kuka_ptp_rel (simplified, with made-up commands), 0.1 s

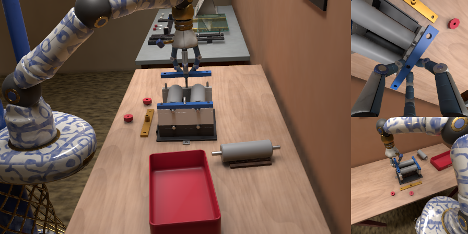R joints -10 45 63 75 -40 82 -40, 436 373 164, 0 0 -100, -34 94 0, 25, tips 0 -18 149, 19 11 147, -19 11 147. Torso joints 467. Base. Camera 934 -811 627, -38 81 -44, 92 39 -6

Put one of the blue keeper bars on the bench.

PTP_REL {A1 -0.03, A2 -0.12, A3 0.04, A4 -0.13, A5 0.09, A6 0.18, A7 -0.04}
GRIP(10.5)
